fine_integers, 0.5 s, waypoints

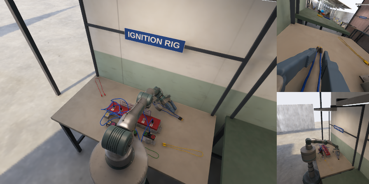R 560 -401 58, -60 -71 -37, -78 62 8, 20. Base. Camera -318 -124 1179, 70 4 -71, 8 -100 2
55967,-40139,5797,9136,-17628,5074,2013,0,0,0

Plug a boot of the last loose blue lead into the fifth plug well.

56166,-41309,4268,9130,-17617,5066,2013,-10,-37,-1
